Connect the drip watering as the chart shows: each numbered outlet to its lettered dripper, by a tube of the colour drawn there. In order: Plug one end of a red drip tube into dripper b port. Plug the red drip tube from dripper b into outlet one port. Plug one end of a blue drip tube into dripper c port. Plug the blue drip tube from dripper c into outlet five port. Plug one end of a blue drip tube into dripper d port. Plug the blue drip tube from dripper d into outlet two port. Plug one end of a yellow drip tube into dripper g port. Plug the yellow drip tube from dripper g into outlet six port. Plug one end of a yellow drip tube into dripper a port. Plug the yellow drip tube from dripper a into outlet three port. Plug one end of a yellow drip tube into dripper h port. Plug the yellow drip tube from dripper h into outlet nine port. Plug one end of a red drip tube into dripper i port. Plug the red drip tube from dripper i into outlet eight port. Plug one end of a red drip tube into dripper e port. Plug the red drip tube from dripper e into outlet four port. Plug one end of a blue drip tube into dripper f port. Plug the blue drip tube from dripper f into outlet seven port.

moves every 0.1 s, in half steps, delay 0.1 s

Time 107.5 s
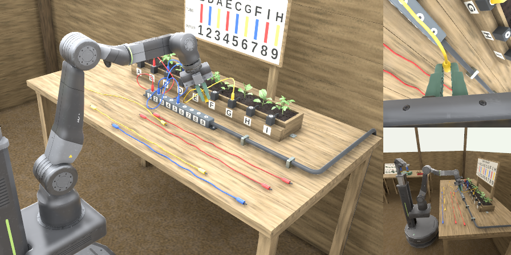C530 R520680624538592510592462503011e418620573

R455480574558544509500
R454484576556544508500
R453490574557544507500
R456498570555542506500
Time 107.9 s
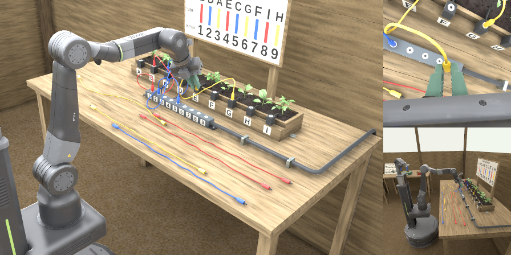C530 R511677641540585534588475459011e411618569

R461512559546536506500
R467530547538530505500
R476548530530522503500
R483562516522516503500
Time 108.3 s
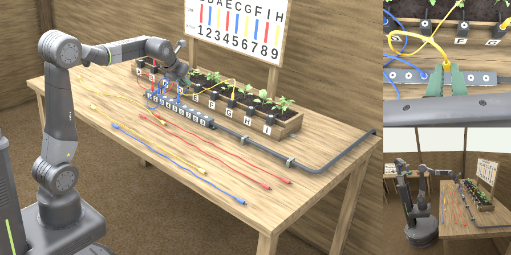C530 R504682651547574548576494435011e406617567

R490566505514510502500
R494562500
R497548497502502501500
R497532495502502501500
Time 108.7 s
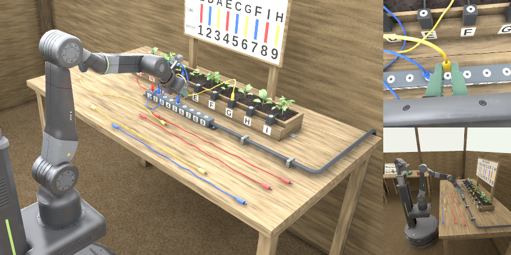C530 R502695652548572550573499431011e408618569

R497514497
hold
hold
hold
R498508499
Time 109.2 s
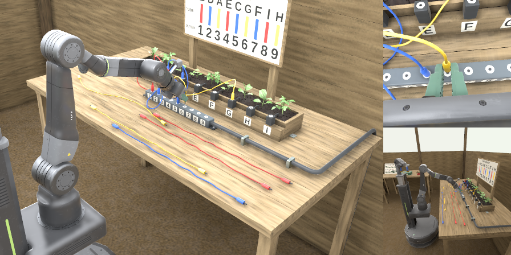C530 R502697652548571551572500431011e408618569

R498516499
R499518502
R500516500
R498516499
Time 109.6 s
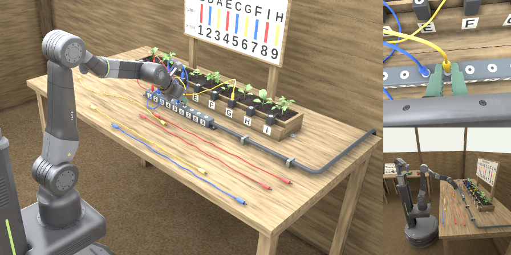C530 R502701652548572550572500431011e409618571

R499514498
R501518498
R501522498
R500524500
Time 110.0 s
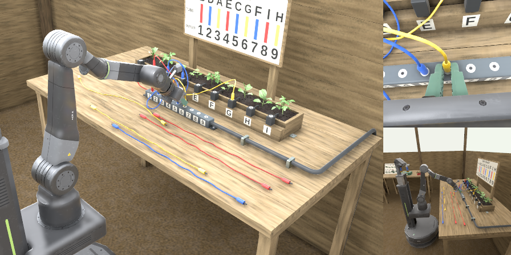C530 R502702652549570552572500431011e409618571

R500526500
R500520500
hold
R501508498
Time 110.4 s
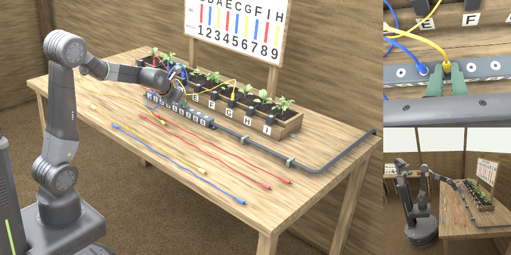C530 R502703652550570552572500431011e410618571

R501498498
hold
R498496499
hold
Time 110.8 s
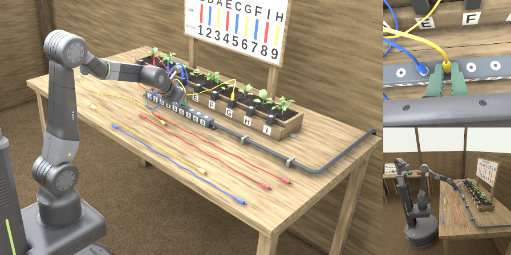C530 R502703652548572551572500431011e410618571

hold
R499496498500500500513
hold
hold
hold
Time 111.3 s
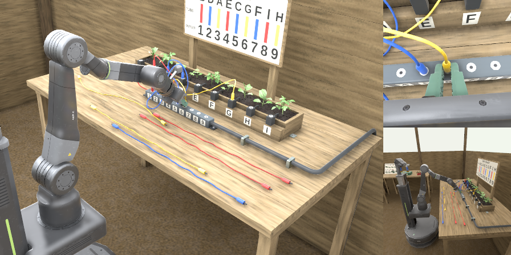C530 R502703652548572550572500431022e410618571

hold
hold
R497498497
R493492494
R486480485
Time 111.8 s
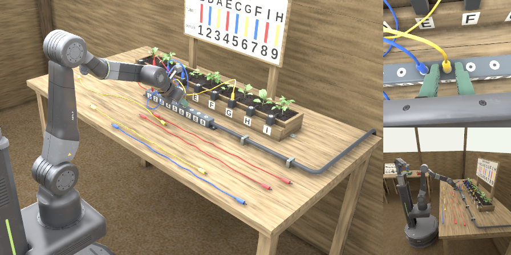C530 R501702651548572550572500431024e409618570

R476466476501502502500
R462454472502508507500
R447446474502512513500
R431444486504518522500
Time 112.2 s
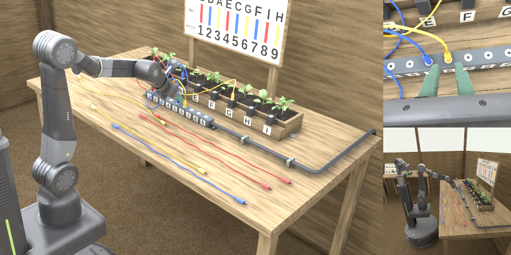C530 R494694646547573549568504427024e401616562

R417448504507526531500
R406460528509534540500
R395472550509540547500
R389478569510544551500
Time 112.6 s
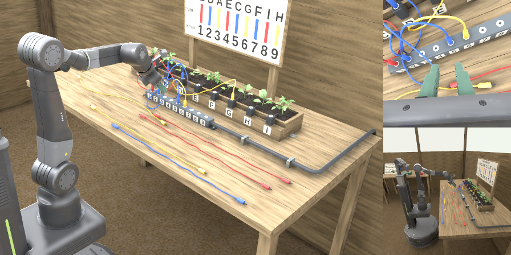C530 R474685651537582543545525414024e396616556

R387482579511544553500
R385486583511544555500
R383490582511546555500
R383496584511546553500
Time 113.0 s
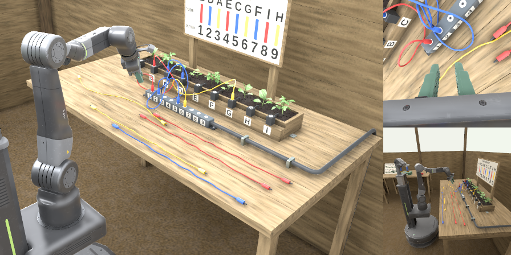C530 R450681667518590541502541409024e397616562

R383500584511544553500
R385508584511544553500
R385514584511544553500
R384520586513542554500
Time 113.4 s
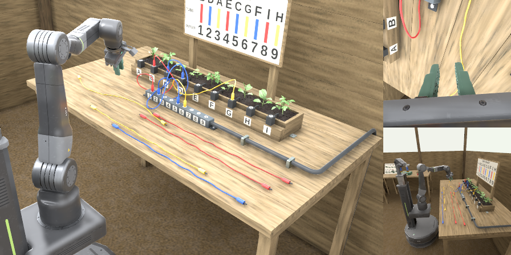C530 R426683685498589545457539419024e397617572

R386522587514542552500
R389526586512542550500
R389528584510540549500
R395534579510538545500
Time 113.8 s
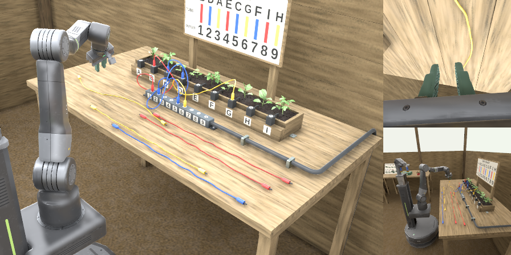C530 R400689705481581556421520443024e395619581

R402540575509534540500
R416544565509528534500
R432544553508522528500
R451538538506516521500
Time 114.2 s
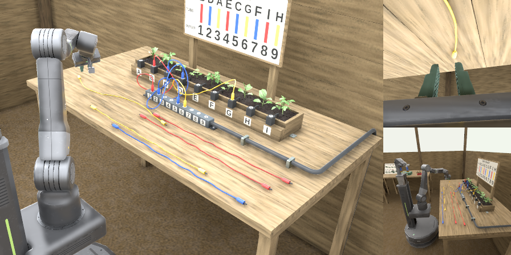C530 R384697716475573563409505459024e391623592

R467528526505510512500
R481518513502506507500
hold
hold
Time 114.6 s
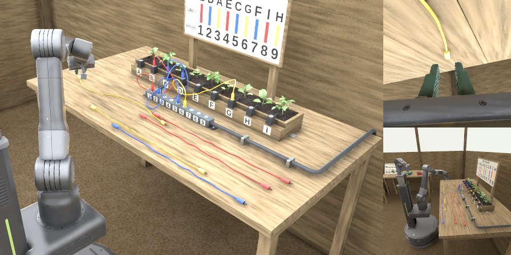C530 R380701720474571566407500464024e389624595

hold
hold
hold
R502498499
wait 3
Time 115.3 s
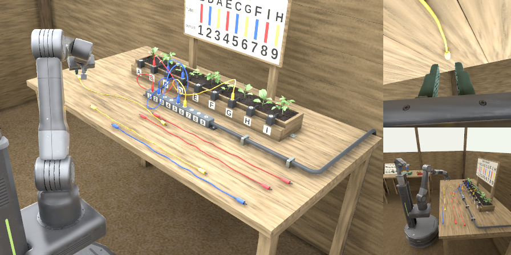C530 R380701720474571566407500463024e389624595

R498504506
R493510515
R489518528
R487524538
R485532542
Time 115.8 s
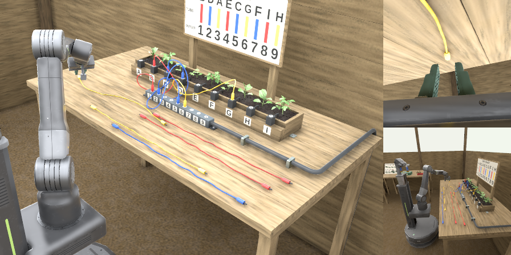C530 R378704725474571566407500463024e388627602

R486532540
R488528532
R492524520
R495516509
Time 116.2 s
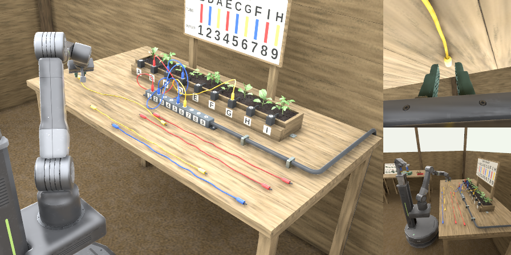C530 R375711733474571566407500463024e386632609

R497510503
hold
hold
R501496498500500500476
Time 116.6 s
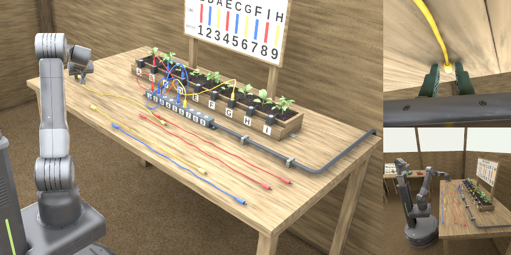C530 R375713734474571566407500463024e386633611

hold
hold
hold
hold
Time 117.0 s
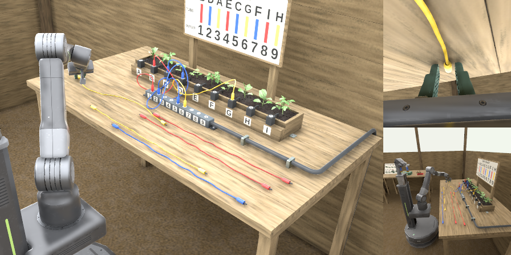C530 R375713734474571565407500463016e386633611

hold
hold
R501498498
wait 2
R502488499501498498500
R507476498500496494500
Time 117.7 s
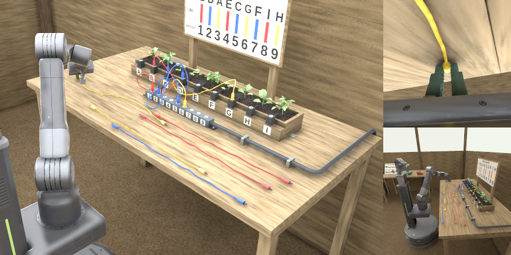C530 R375713734474571565407500463010e386632611

R515462498498490487500
R523450501496482480500
R535434502494474471500
R547422504493468462500
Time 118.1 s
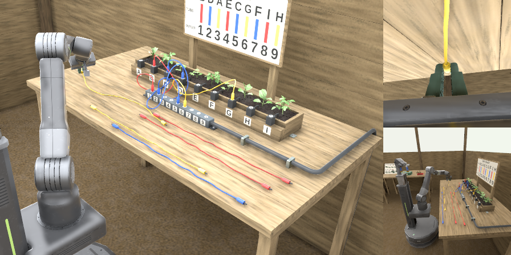C530 R380702735477576560413512451010e388632610

R557418505491460453500
R563418506490454449500
R567418506489454447500
R571420500489454445500
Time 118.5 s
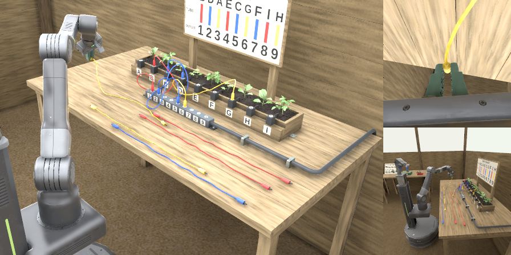C530 R393685736489586549442535426011e390635615

R573428493489452445500
R577438486488452444500
R583452481488452444500
R587466480489452445500
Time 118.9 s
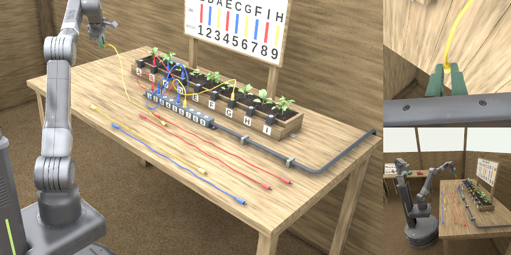C530 R409672734510591541488542410011e391639620

R589476487489452445500
R591482496489452445500
R595488510489452445500
R595490518489454445500
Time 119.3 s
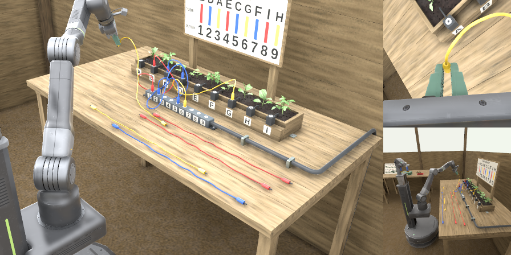C530 R429668734531585542536530412011e395640621

R585502530490458449500
R573518536492462456500
R557536540494470465500
R541548537496476472500
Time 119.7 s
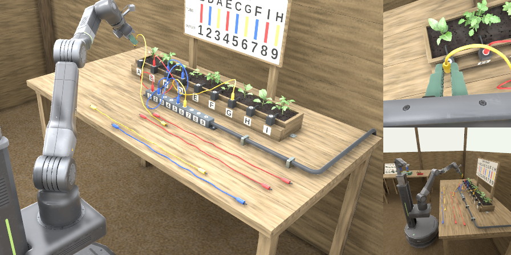C530 R445672741545576547565508425011e398644626

R521554527498484480500
R508554515499492489500
R500542506501496496500
R498528501501498498500
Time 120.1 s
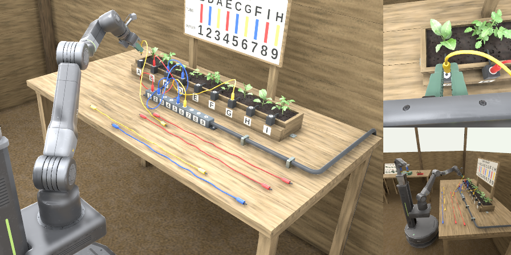C530 R448683746548572550572500430011e399645627

R499512498
hold
hold
hold
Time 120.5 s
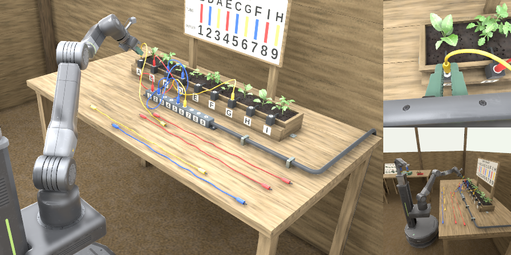C530 R447685746548572550572500431011e399645627

hold
hold
R501496496
hold
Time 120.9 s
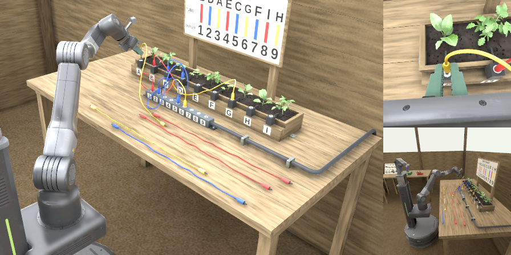C530 R448685746548572550572500431011e399645627

hold
hold
hold
hold
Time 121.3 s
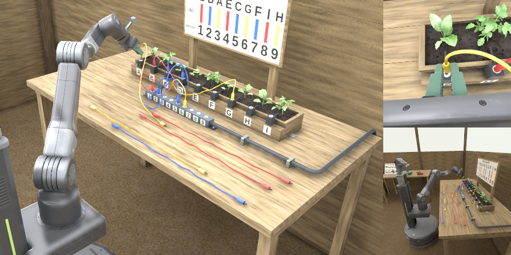C530 R448685746548572550572500431011e399645627

hold
hold
hold
hold
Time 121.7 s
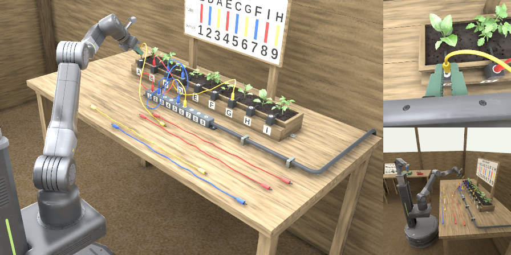C530 R448685746548572550572500431011e399645627

hold
hold
hold
hold
